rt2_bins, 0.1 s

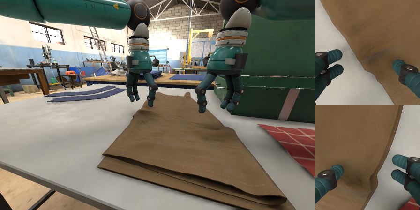R 481 -162 60, 1 3 -100, 29 -96 -3, 66, tips 0 -42 145, 12 41 146, -12 41 147. L 552 53 58, -2 -1 -100, -71 -70 2, 68, tips 0 43 146, 12 -42 147, -12 -42 147. Base. Head 0 20. Camera 186 0 170, 94 0 -34, 0 -100 0

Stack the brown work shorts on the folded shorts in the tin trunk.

0 128 128 128 128 129 116 118 128 128 128 128 128 128 128 128 128 128 128 128 128 128 141 119 128 128 128 128 128 128 128 128 128 128 128 128 128 128
